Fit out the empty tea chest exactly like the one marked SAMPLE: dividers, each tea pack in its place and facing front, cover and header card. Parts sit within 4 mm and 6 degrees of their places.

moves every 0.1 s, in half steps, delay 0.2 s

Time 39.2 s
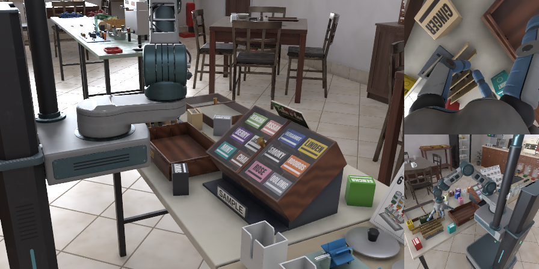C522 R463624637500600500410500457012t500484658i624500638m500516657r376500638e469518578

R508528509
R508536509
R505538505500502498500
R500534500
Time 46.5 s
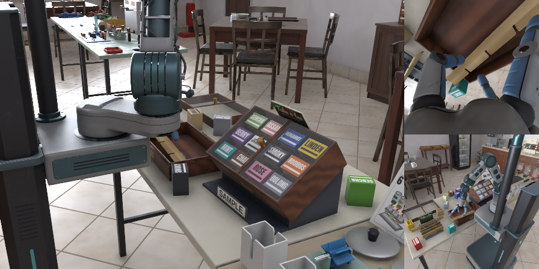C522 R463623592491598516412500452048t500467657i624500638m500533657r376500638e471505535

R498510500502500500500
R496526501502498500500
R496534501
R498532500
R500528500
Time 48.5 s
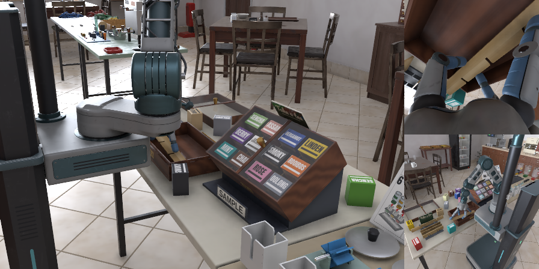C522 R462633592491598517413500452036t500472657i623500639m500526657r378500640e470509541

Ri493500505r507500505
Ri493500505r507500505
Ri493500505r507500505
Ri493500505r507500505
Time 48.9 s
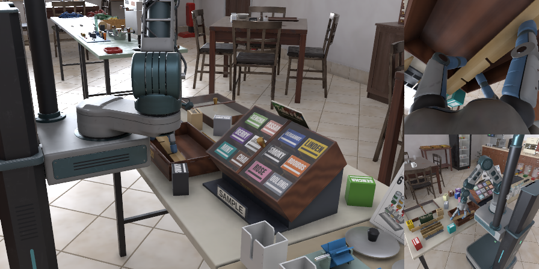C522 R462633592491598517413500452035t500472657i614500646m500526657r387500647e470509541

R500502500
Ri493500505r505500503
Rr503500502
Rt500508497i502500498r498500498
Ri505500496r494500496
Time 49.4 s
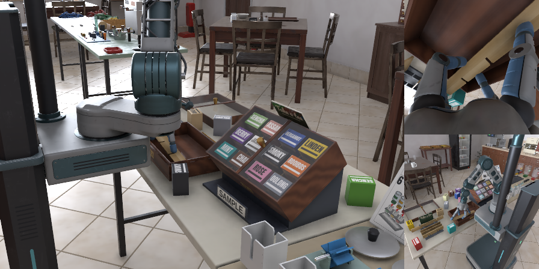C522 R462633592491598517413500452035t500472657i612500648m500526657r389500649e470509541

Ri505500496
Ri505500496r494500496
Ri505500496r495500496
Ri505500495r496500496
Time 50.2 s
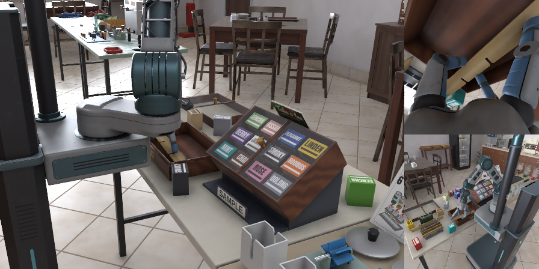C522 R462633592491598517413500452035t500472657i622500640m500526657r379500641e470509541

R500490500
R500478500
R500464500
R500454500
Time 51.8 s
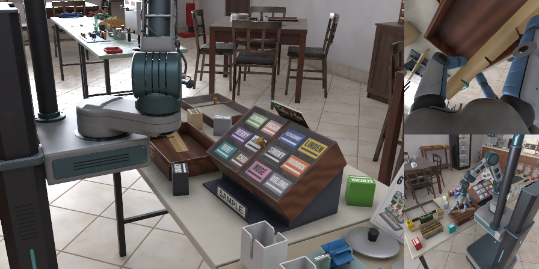C522 R464614593491598516410499456035t500472657i623500639m500526657r377500639e471501530

R553492511485552507500
R550500507487554506500
R547508503487554506500
R542510498489554506500
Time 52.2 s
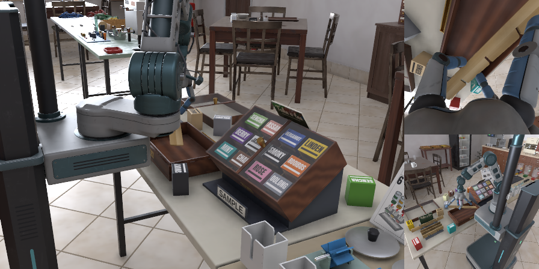C522 R475612595490599510401491490035t500472657i623500639m500526657r377500639e476503532

R535514491489554504500
R530516484489554504500
R526520477488554502500
R523522471488554502500
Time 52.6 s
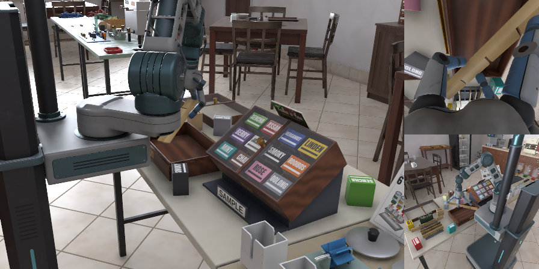C522 R482614595489599506404488527035t500472657i623500639m500526657r377500639e480505535

R518522468488554502500
R516524465488554502500
R513526461490554502500e506510491
R511524461490550500500e502510487
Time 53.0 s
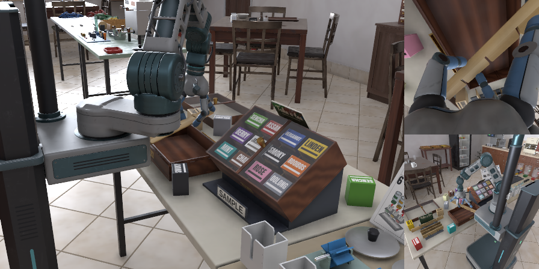C522 R488619588488599501427491568035t500472657i623500639m500526657r377500639e483506535

R506520468492538499500
R504514479494526501500
R502508489496514501500
hold
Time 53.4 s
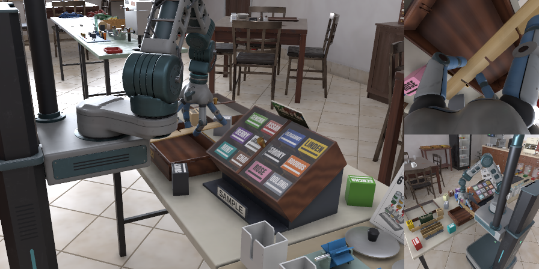C522 R490624581488599499453496588035t500472657i623500639m500526657r377500639e484508533

R500500498500500500500
hold
R500500500
R498510500
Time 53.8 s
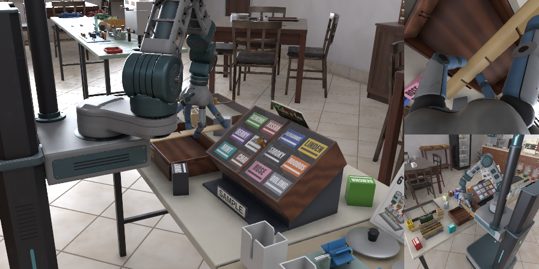C522 R490625580488599498457497590035t500472657i623500639m500526657r377500639e484508533

R498520500
R500522500
R502520500
R500516500
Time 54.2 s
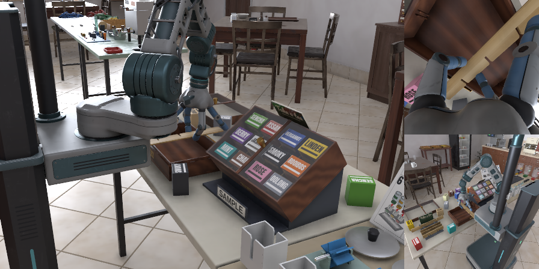C522 R490627580488599498457497590035t500472657i623500639m500526657r377500639e484509535

R500512500
R500506500
hold
hold
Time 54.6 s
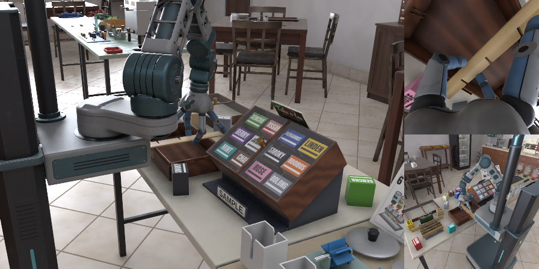C522 R490630580488599498457497590035t500472657i623500639m500526657r377500639e485511537

Rt500497499i502500498m500502500r498500498
hold
Rt500497499m500502500
Rt500496499i502500498m500502499r498500498
Rt500496501m500502500
R500500500i502500498m500503499r498500498
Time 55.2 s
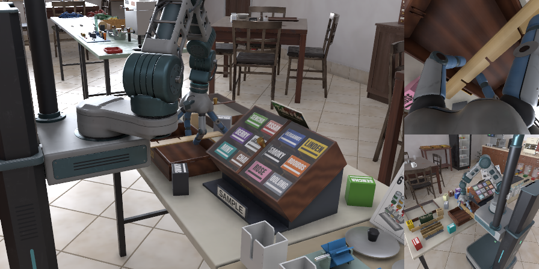C522 R490631580488599498457497590040t500470656i625500637m500528657r376500638e485511537

Ri502500498m500504500r498500498
Rt500500501m500504501
Ri502500498m500504501r498500498
hold
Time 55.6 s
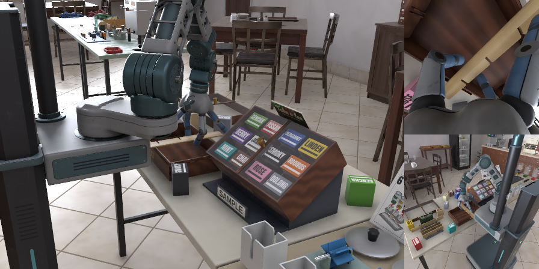C522 R490631580488599498457497590047t500465657i627500635m500531657r374500636e485511537

Ri502500498m500501500r498500498
hold
R500498500i502500498r498500498
R500486500
R500472500i502500498r498500498
R500468500
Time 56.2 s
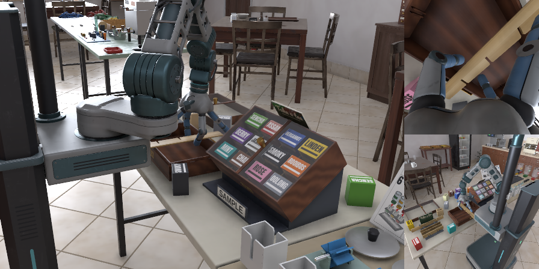C522 R490631580488599498457496590050t500466657i629500633m500534657r371500633e485511537

R500472500
R500482500r499500499
hold
hold
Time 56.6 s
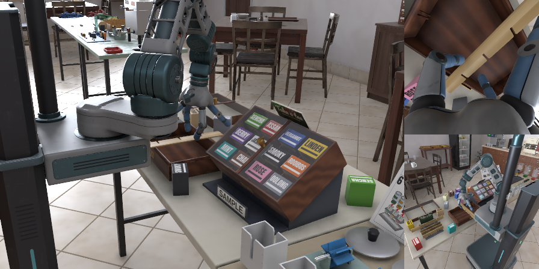C522 R490625580488599498457496590050t500466657i631500631m500534657r370500632e484508533

hold
R498500502495500497500t500511500i493500507m500489500r506500507
R494498503486500492500t500507498m500490497r507500507
R489496506477500486500t500503500m500497500
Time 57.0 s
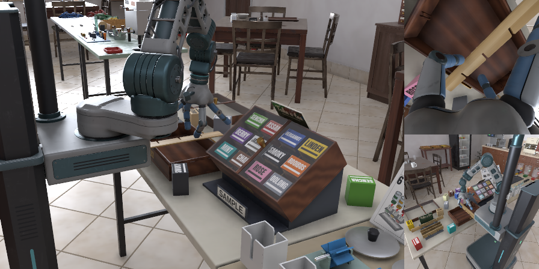C522 R490624580488599498457497590050t500466657i631500631m500534657r369500631e484507533

R485496507472498483500t500504500m500496500
R485496507470498481500t500510497i497500503m500486495r503500503
R485494507470498479500t500503501i500500501m500498501r499500500
R483494509468496480500t500506497i498500502m500490496r501500501
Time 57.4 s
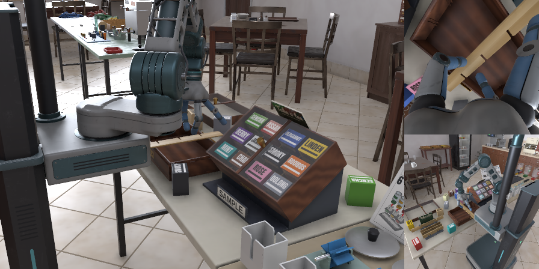C522 R489623580497599484457513589035t500473657i624500637m500527657r376500638e481508540

R483496507468496480500t500514493i494500505m500480489r504500503
R485498507468498480500t500498501i501500499m500504502r499500499
R485496507468498480500
R483498507468498480500
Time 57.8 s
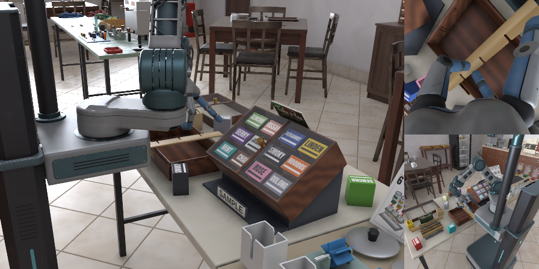C522 R486622581512592462459539583010t500484653i622500640m500513652r378500640e474512554

R483502507468498480500e455546577
R487510505474498482500
R490518502481498487500
R496528501488498492500
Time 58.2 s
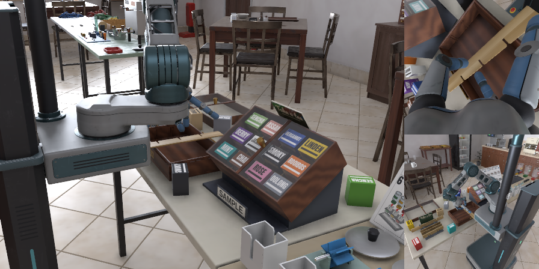C522 R482621582526576441467565569027t500477657i624500638m500523657r376500638e466519570

R500534500
R502534498
R502528498
R500516500
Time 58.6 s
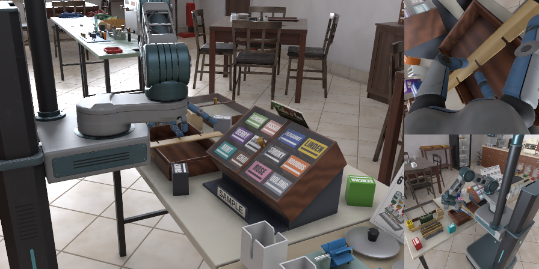C522 R482627582531570436470571564028t500477657i624500638m500523657r376500638e462527579

hold
R500502500
hold
hold
R503500493
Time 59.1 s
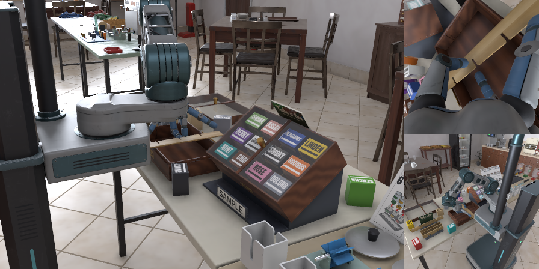C522 R482630582530571436470571564028t500477657i624500638m500523657r376500638e462529580

R506502487
R507502484
R507502484
R507500482
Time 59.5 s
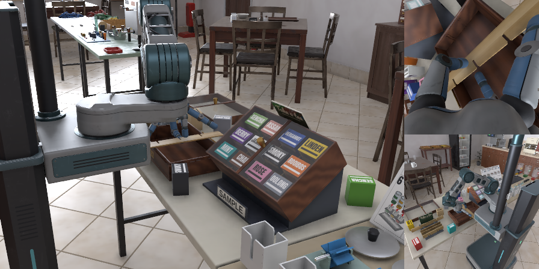C522 R482630581531571436470571564028t500477657i624500638m500523657r376500638e462529579

R507500484
R504500491
hold
hold
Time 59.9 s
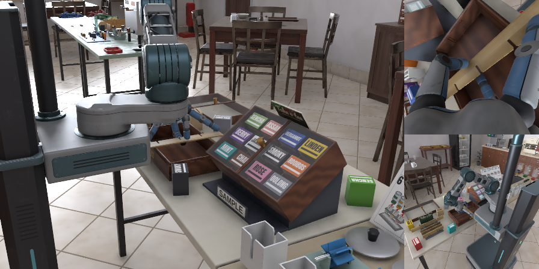C522 R484631578531571436470571564028t500477657i624500638m500523657r376500638e463528577

R500494500t500504500m500496500
R498490502
R499490504t500505500m500495500
R499490506t500505500m500495500
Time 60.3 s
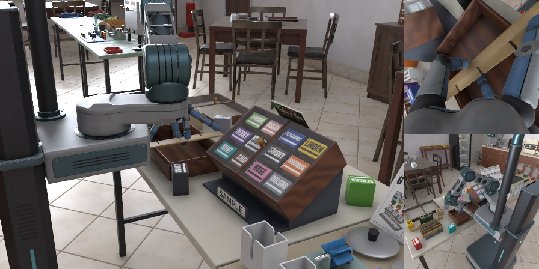C522 R484630577530571436470571564024t500479657i624500638m500522657r376500638e463528577

R499490506t500502500m500498500
R497490505t500507497i498500502m500489495r502500502
R496490503t500515492i494500505m500477487r506500505
R498490502t500520488i493500506m500470480r507500506
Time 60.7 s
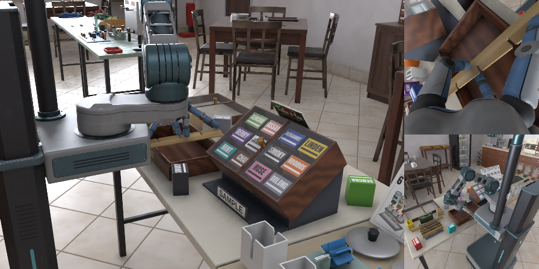C522 R484628578530571436470571564015t500484657i624500638m500518657r376500638e463526577

R500488500t500513492m500475484
R500490500t500503498i493500506m500482489r507500506
R500494500t500501500m500483490
Rm500484490
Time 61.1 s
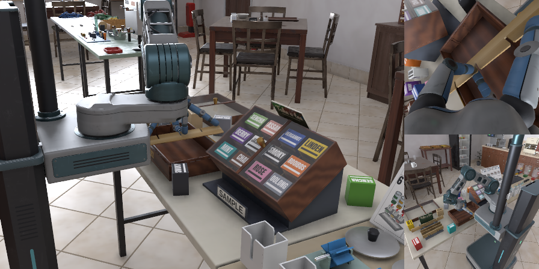C522 R483626579530571436470571564000t500494652i622500640m500512655r378500640e463525576

Rt500501500i493500505m500483490r507500505
Rt500501500i493500505m500485491
Rt500503502i505500495m500492498r495500495
Rt500507501i507500495m500493499r493500495
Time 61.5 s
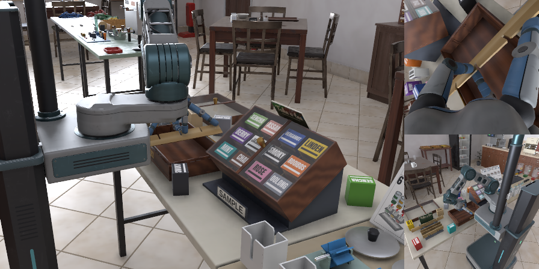C522 R483625579530571436470571564000t500491654i617500644m500510654r383500644e463524576

Rt500507501i505500496m500493500r495500497
Ri502500498r498500498
Rt500505499i503500497m500488494r497500498
Rt500505499i502500498m500487493
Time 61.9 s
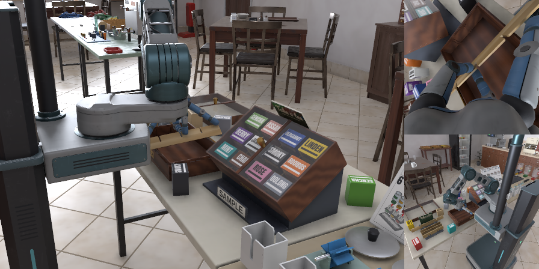C522 R483625579530571436470571564000t500493657i622500640m500512658r378500640e463524576

Rt500505499i501500500
hold
hold
hold
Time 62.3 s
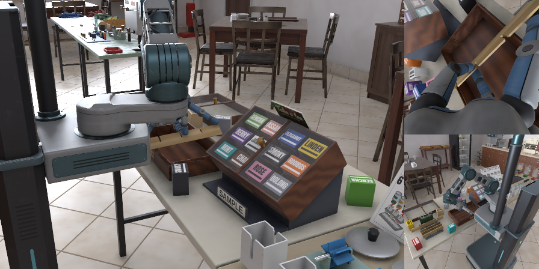C522 R483625579530571436470571564000t500493659i624500638m500511658r376500638e463524576

R500498498t500511494r501500501
R500496498t500518489i496500503m500477486r504500504
R500496500t500524484i493500506m500468478r507500506
R502496500t500522485m500468477r507500506
R500496500i493500505r507500505
